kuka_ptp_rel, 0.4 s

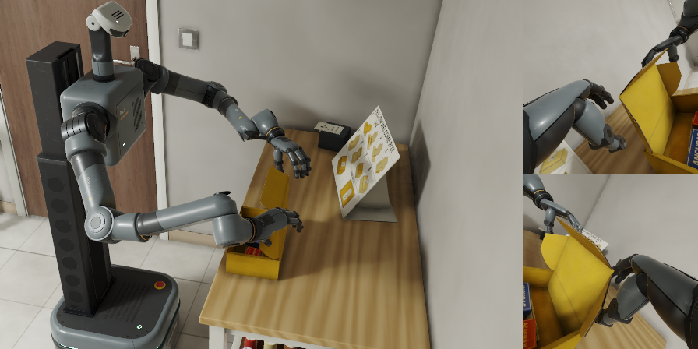R joints 28 47 2 85 96 -63 -38, 675 -303 967, 29 48 -83, 64 55 54, 69, tips 16 4 124, 27 89 124, 6 90 125, -16 89 121. L joints 52 46 -55 102 42 -26 38, 667 -27 983, 31 -47 -82, -66 52 -55, 69, tips 17 -4 124, 27 -90 124, 6 -90 125, -16 -90 121. Torso joints 604. Base. Camera 777 -1459 1870, -12 84 -53, 98 18 6

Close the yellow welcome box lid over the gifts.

R: PTP_REL {A1 0.26, A2 -0.22, A3 -0.43, A4 0.14, A5 -0.42, A6 0.31, A7 0.38}
R: GRIP(68.9)
L: PTP_REL {A1 0.22, A2 -4.38, A3 -0.46, A4 -2.70, A5 -2.93, A6 -0.60, A7 0.67}
L: GRIP(69.5)
